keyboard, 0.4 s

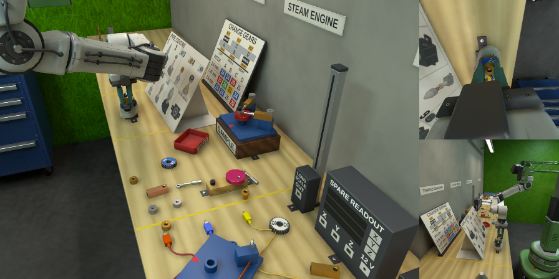R -336 604 1242, 0 100 0, -89 0 -46, 23. Base. Camera 683, 0 54 84, 100 0 0

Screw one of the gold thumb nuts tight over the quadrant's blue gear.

> w1 e48 x11
